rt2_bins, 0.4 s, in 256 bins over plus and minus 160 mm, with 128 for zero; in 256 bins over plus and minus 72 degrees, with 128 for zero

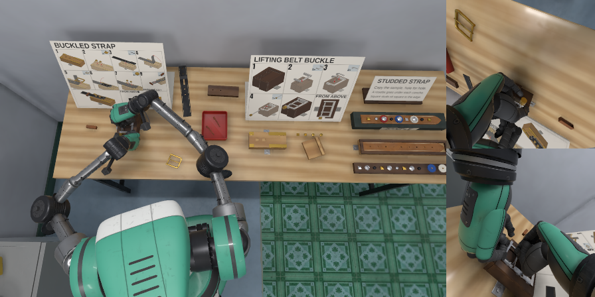R 600 149 62, -2 25 -97, -3 97 25, 0, tips 21 44 81, 19 40 121, 6 43 74, -10 40 66, -22 38 60. L 559 156 50, 71 48 -52, 11 65 75, 13, tips 15 -26 124, 15 -67 125, 7 -42 71, -10 -41 63, -21 -39 57. Base. Camera 121 -187 1149, 28 -5 -96, -17 -99 1

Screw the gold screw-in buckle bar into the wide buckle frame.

0 128 128 128 128 128 128 255 128 128 128 128 128 128 128 128 128 128 128 128 128 128 128 125 131 129 74 138 125 216 128 128 128 128 128 128 128 127 130 128 128 129 128 128 130 128 128 128
